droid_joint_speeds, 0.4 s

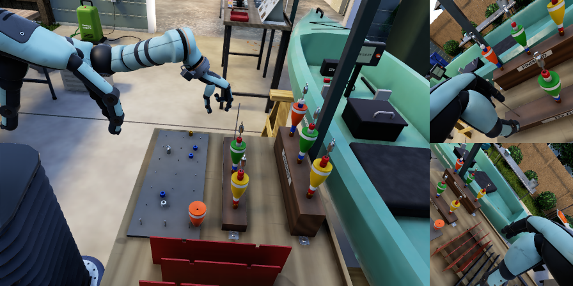R joints 146 91 -99 123 -108 96 -149, 407 -228 447, 0 0 -100, 100 0 0, 81, tips 13 -10 103, 18 89 104, 3 90 105. L joints 62 38 -28 85 67 -98 76, 649 183 196, 4 -15 -99, -99 -12 -3, 23, tips 13 -14 104, 13 -64 105, 5 -36 62. Torso joints 240. Base. Camera 515 -477 616, 15 76 -63, 99 -14 7

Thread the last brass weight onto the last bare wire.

[0.00, 0.00, 0.00, 0.00, 0.00, 0.00, 0.00, 0.00, 0.000, 0.000, 0.000, 0.000, 0.000, 0.000, 0.000, 0.000, 0.000, -0.77, 0.31, 0.31, 0.40, -0.12, 0.60, -0.07, 0.71, 0.000, 0.000, 0.000, 0.000, 0.000, 0.000, 0.000, 0.000, 0.000, 0.000, 0.000, 0.000, 0.000]
